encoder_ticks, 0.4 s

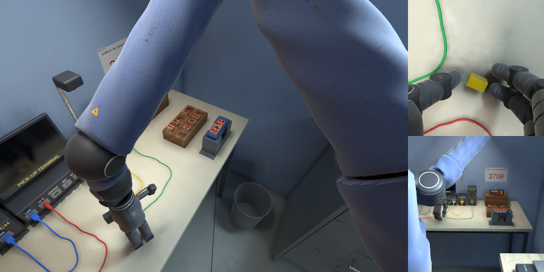R joints -52 141 32 131 -49 3 21, 567 -278 31, 0 0 -100, -85 53 0, 39, tips 0 -32 177, 15 30 178, -15 30 178. Torso joints 613. Base. Camera 344 -139 665, 19 -65 -74, -94 -34 6
1460,3651,2412,3544,1494,2085,2282,39,0,-32,177,15,30,178,-15,30,178,613,0,0,2048

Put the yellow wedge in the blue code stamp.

1459,3651,2412,3544,1495,2083,2283,18,0,-20,176,15,18,178,-15,19,178,613,0,0,2048
